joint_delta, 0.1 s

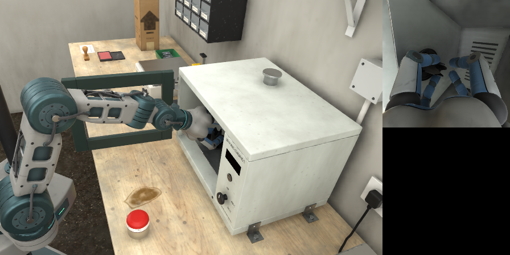R joints 11 -68 16 104 -1 1 45, 550 471 1057, 47 73 -50, 78 -9 61, 36, tips 0 -32 157, 23 0 153, 0 22 153, -34 0 157. Torso joints 542. Camera 752 -341 1657, -28 76 -59, 92 39 6

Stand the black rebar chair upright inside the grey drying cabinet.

R500500500500500500500502t500498500i502500500m500502500r498500500
